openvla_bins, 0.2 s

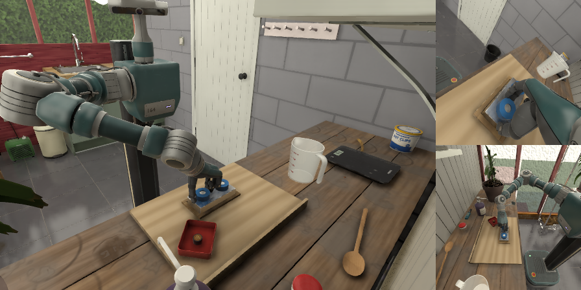R -48 144 705, -5 89 45, 58 -34 74, 55, tips 15 12 124, 24 82 126, 6 82 125, -10 40 66, -22 39 60. Base. Camera 507, 3 -89 -45

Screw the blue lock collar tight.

128 127 128 132 53 90 147 128 128 128 128 128 128 128 128 128 128 128 128 128 128 128 128 128 128
